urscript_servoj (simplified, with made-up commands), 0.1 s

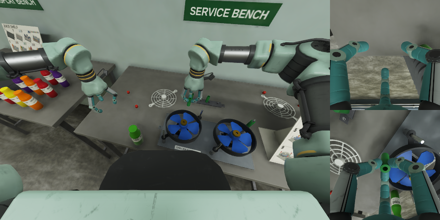R joints 101 30 -102 99 -113 98 48, 507 -131 161, 1 -1 -100, -98 17 -1, 14, tips 0 -15 145, 13 7 146, -13 7 145. L joints 109 54 -110 110 -111 98 -52, 462 296 175, 0 0 -100, 26 -97 0, 70, tips 0 43 146, 37 -21 146, -38 -21 147. Torso joints 474. Base. Head 0 52. Camera 103 1 583, 62 0 -79, 0 -100 0
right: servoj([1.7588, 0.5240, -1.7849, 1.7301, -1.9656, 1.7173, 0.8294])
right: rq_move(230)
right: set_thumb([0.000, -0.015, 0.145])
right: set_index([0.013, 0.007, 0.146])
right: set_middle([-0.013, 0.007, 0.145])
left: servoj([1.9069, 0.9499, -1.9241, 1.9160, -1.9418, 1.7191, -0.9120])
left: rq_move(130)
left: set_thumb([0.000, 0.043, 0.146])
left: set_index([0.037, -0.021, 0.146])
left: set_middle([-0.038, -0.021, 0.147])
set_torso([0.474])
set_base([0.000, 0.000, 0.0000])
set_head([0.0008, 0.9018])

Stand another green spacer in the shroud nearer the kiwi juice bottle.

right: servoj([1.7809, 0.4624, -1.7248, 1.9241, -1.9660, 1.7525, 1.0289])
right: rq_move(255)
right: set_thumb([0.000, -0.005, 0.140])
right: set_index([-0.001, -0.001, 0.138])
right: set_middle([0.000, 0.000, 0.138])
left: set_middle([-0.037, -0.021, 0.146])
set_base([0.000, 0.000, -0.0003])
